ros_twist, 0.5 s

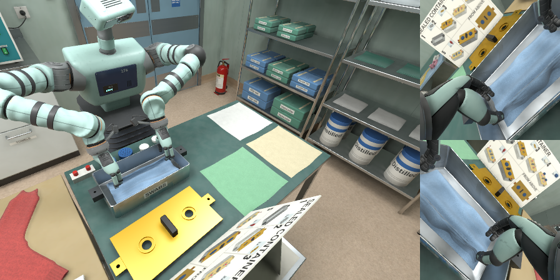R 557 -221 901, -16 0 -99, 99 1 -16, 34, tips 13 16 104, 18 63 106, 3 63 105. L 554 -25 902, -16 1 -99, -99 -1 16, 34, tips 13 -16 105, 18 -62 105, 4 -63 105. Base. Camera 1123 -320 1517, -56 52 -65, 64 76 6

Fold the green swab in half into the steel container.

right_twist: {linear: {x: 0.001, y: 0.002, z: 0.077}, angular: {x: 0.00, y: -0.17, z: 0.00}}
right_gripper: {position: 0.034}
right_thumb: {thumb_x: 0.000, thumb_y: 0.000, thumb_z: 0.000}
right_index: {index_x: 0.000, index_y: 0.000, index_z: 0.000}
right_middle: {middle_x: 0.000, middle_y: 0.000, middle_z: 0.000}
left_twist: {linear: {x: 0.005, y: 0.000, z: 0.073}, angular: {x: -0.01, y: -0.17, z: 0.00}}
left_gripper: {position: 0.035}
left_thumb: {thumb_x: 0.000, thumb_y: 0.000, thumb_z: 0.000}
left_index: {index_x: 0.000, index_y: 0.000, index_z: 0.000}
left_middle: {middle_x: 0.000, middle_y: 0.000, middle_z: 0.000}
cmd_vel: {linear: {x: 0.000, y: 0.000}, angular: {z: 0.000}}
